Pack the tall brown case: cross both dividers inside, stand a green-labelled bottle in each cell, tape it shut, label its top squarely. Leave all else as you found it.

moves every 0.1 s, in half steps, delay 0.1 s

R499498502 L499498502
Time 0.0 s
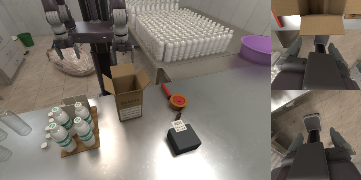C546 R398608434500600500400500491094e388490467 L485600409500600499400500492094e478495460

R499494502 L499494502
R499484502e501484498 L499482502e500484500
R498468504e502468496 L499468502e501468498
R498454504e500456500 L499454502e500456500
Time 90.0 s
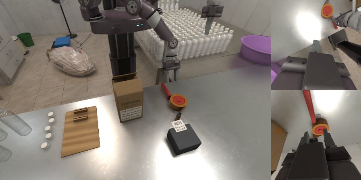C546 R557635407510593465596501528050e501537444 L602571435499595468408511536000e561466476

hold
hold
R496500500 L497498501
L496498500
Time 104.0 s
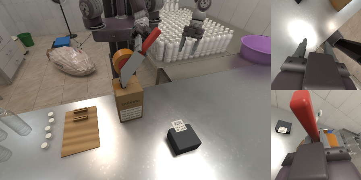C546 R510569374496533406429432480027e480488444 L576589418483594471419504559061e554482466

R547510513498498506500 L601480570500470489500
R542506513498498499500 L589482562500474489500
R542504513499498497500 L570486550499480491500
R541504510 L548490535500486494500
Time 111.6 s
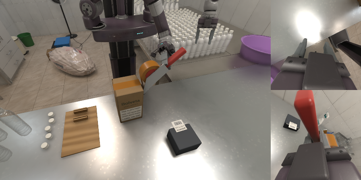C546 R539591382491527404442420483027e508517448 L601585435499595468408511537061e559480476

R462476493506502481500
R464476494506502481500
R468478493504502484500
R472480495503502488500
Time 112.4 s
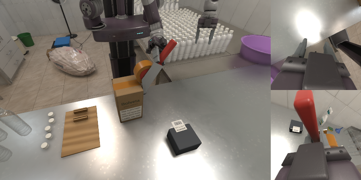C546 R530584380499535406423440478027e497503445 L601585435499595468408511537061e559480476

R526498511497500512500
R544494514495500511500
R551492517496500509500
R545492516497498507500
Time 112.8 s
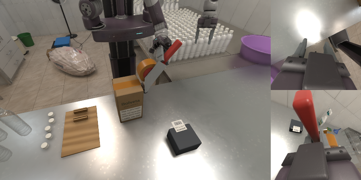C546 R536584381496534406427435480026e501506447 L601584434499595468408511537061e559480476

R531494513498498506500
R517494507498498504500
hold
R497496501
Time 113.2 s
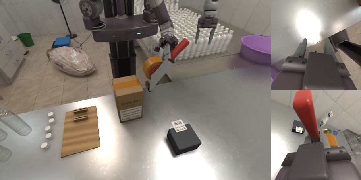C546 R543583384496533406429432480026e504509449 L601584435499595468408511537061e559480476

hold
hold
hold
hold
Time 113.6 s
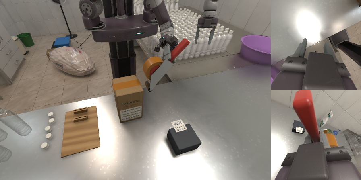C546 R543583383496533406429433479026e504509449 L601584435499595468408511537061e559480476

hold
hold
R494506498497516481500
R492516494494532461500
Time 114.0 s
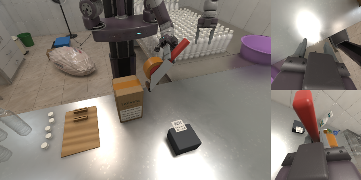C546 R543583383496533406428434480026e504509449 L601584435499595468408511537061e559480476

R489526495493540448500
R485532500494542441500
R482536506495544439500
R482540512495544438500
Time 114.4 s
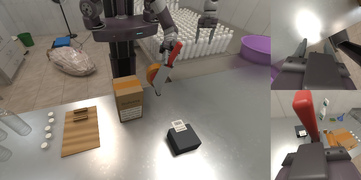C546 R541590382481535408405469508026e508516448 L601585435499595468408511537061e559480476

R484544519495544438500
R484548524497544438500 L497498503
R485550526497546438500
R489552528497546438500
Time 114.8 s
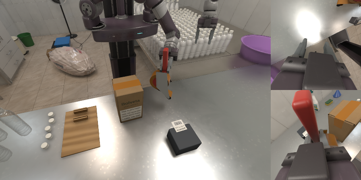C546 R538601386470545416410515540026e510523447 L601585435499595468408511537061e559480476

R492554531497546438500
R495554534498548436500
R497554533498548436500
R502556533499548439500
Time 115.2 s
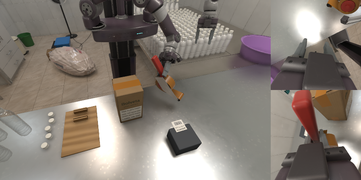C546 R537613393466559426446552566026e510528447 L601585435499595468408511537061e559480476

R507556531499548439500
R511556531499550439500
R515554528502552438500
R518554525502550438500
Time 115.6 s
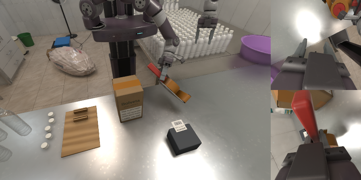C546 R539626399471572437500566575026e510533447 L601585435499595468408511537061e559480476

R527554520502550438500
R530554517503552439500
R536554513505552440500
R537554509505550440500e526500478 Le503504499
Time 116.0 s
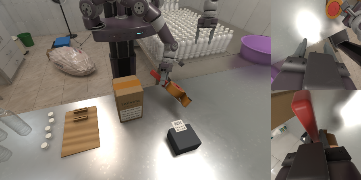C546 R544639403483584448555552565026e509538446 L601585435499595468408511537061e559480476

R542556502508550438500
R543556500510548439500
R541558495509540445500
R531558493509530458500
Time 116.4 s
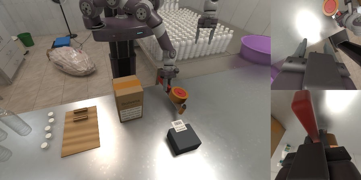C546 R554652403502590456590517539026e512544442 L601585435499595468408511537061e559480476

R517554496504516476500
R507544499500506489500
R502534501498500495500
R500524500498500495524
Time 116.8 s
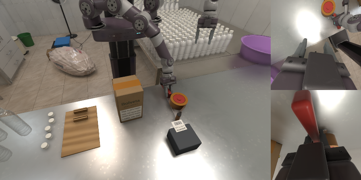C546 R557664402510591459596502529026e510556440 L601585435499595468408511537061e559480476

R500512500
hold
hold
hold
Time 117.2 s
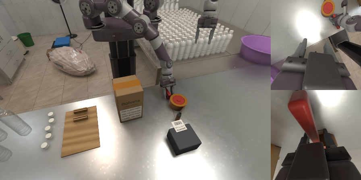C546 R557667402512590458596500528050e510560440 L601584435499595468408511537061e559480476

hold
R495472507
R494444510
R493418497498500499500
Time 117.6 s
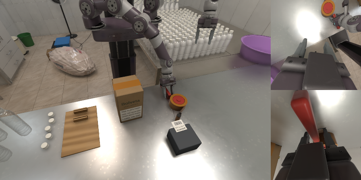C546 R557663403513590458596500529050e510558441 L601585435499595468408511537061e559481476

R490404472496502500500 L494500498501500498486
R487402436490504503500 L489510480503504493500
R485406410488506504500 L479524457506508485500
R476408395488510504500 L470542431511512479500
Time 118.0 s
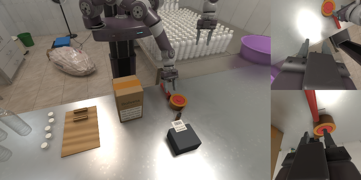C546 R556644394512588454596501527050e509541438 L600586432502595470409514539047e559481475

R464414397490512504500 L463552416511516472500
R458426413492510503500 L461552417507518473500
R456440432494510504500 L464544429504518476500
R454448442494510504500 L465538434500518478500
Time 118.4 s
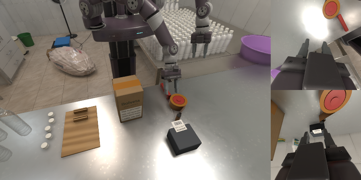C546 R549628374507585448598505520050e504530429 L593598415516596476418526550047e558485461

R440444436497514503500 L457546420496522479500
R420438426497518503500 L449558403492528477500
R402440423498520504500 L441564396488532478500
R391446429500522504500 L437566394483536482500
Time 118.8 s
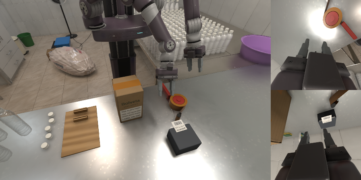C546 R536616359499584445599507510050e498521422 L585609396526592470433539563047e552498452

R382454439503526503500 L434566393478538491500
R376464449503528503500 L432566397476540496500
R369472461506528502500 L430566396471544501500
R363478470507530503500 L428564397469546507500
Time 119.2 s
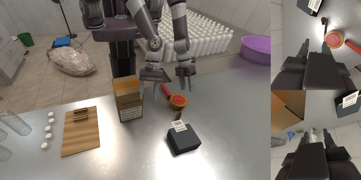C546 R512607346488585448599509491050e486511415 L571624373521585451455553572047e545520446

R359486479508530501500 L429560404468544509500
R359492490508530501500 L434552413468542509500
R357496500509532499500 L449540434471536508500
R359500507509534499500 L466526456478526506500
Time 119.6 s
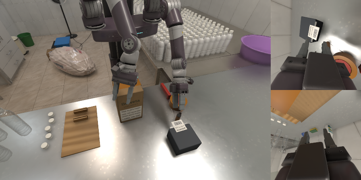C546 R482605341478588458595510471050e473505410 L557637352498573431475566571047e546541438

R359504516509534499500 L481512477485516505500
R361508523511534500500 L492502493
R362510530511532500500 L498498499
R363512535508532501500
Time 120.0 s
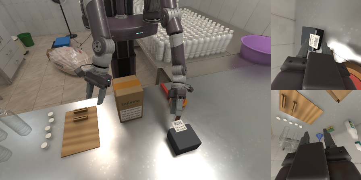C546 R453606344470591470586512450050e459501406 L554639347489566426480571567047e547550436

R373512536508530501500
R387512538508528501500
R413508533506522500500
R440506525504516502500
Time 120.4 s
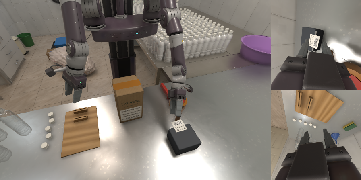C546 R428609351465592482573515434050e446500404 L553639347489566426480571567047e547550436

R468502515502510501500
R486500507
hold
hold
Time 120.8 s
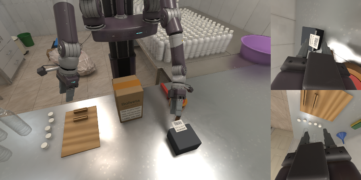C546 R421609353465592486570516430050e441500404 L554639347489566426480571567047e547550436

hold
hold
L501496503
R503498503 L503498503
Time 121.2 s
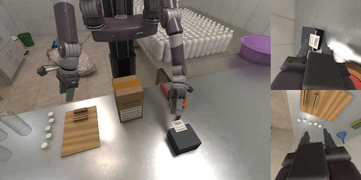C546 R421609353464592486569516430050e441500404 L554639347489566426480571567047e547550436

L503498503
R503498503
hold
hold
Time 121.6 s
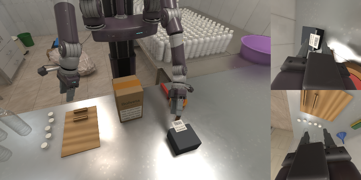C546 R422609353464592486569516430050e442500404 L554639347489566426480571567047e547550436

L504512491
L509526478500502500500
L510528476
L508522480
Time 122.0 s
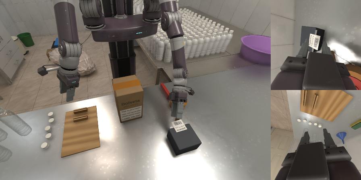C546 R422609353464592486570516430050e442500404 L555643344488566426480571567047e548553433

L507518483
L505514487
L502508494499500497500
L500500500499500497460
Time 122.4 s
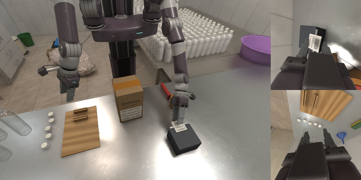C546 R422609353464592486570516430050e442500404 L557647340488566426480571567047e550559430

L498494504500500500460
L499492508500500500471
hold
L499500502
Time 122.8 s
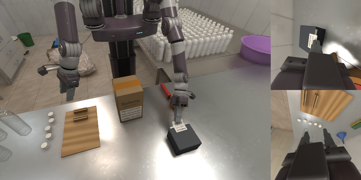C546 R422609353464592486569516430050e442500404 L556646341489566426481572567000e549558430

hold
R500498504 L499500502500500500500
hold
hold
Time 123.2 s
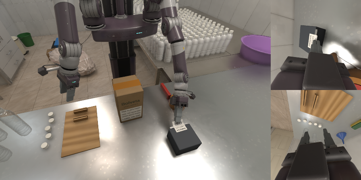C546 R422609353464592486569516430050e442500404 L556646341489566426480572567000e549558430

L498504504
L496508505
L491514505
L489518506
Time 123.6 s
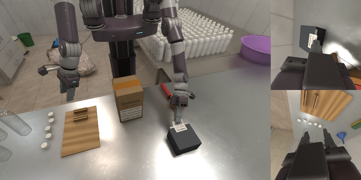C546 R422609354464592486570516430050e442500404 L556646341489566425481572566000e549559431

L485518505
L481520503
L478520502
L475520503
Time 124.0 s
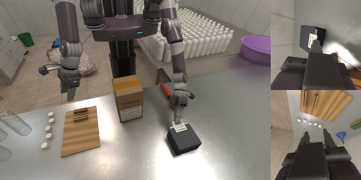C546 R422609354464592485570516430050e442500404 L556646341490565424481573565000e548560431

hold
L480518502
hold
hold
